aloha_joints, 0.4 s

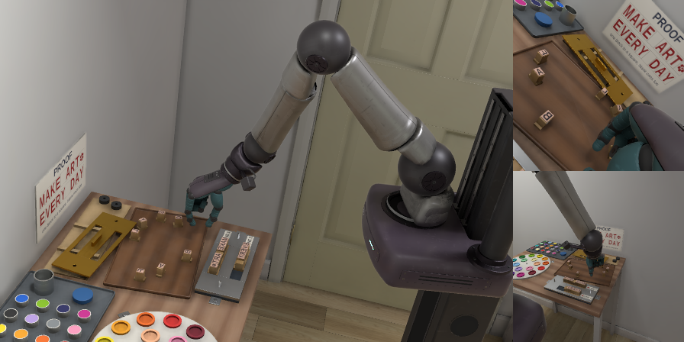R joints -3 48 -31 117 -58 -36 50, 505 -124 62, 0 0 -100, 100 5 0, 11, tips 15 28 125, 15 65 126, 6 44 73, -10 42 64, -21 39 59. Torso joints 728. Base. Camera 533 1216 1005, -9 -86 -51, -99 2 14
[-0.049, 0.845, -0.535, 2.034, -1.018, -0.635, 0.869, 0.12, 0.015, 0.028, 0.125, 0.015, 0.065, 0.126, 0.006, 0.044, 0.073, -0.010, 0.042, 0.064, -0.021, 0.039, 0.059, 0.728, 0.000, 0.000, 0.000]

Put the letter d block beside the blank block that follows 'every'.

[0.108, 0.965, -0.520, 1.754, -1.321, -0.722, 1.023, 0.13, 0.015, 0.029, 0.124, 0.016, 0.065, 0.125, 0.006, 0.044, 0.074, -0.010, 0.040, 0.066, -0.021, 0.039, 0.060, 0.727, 0.000, 0.000, 0.000]
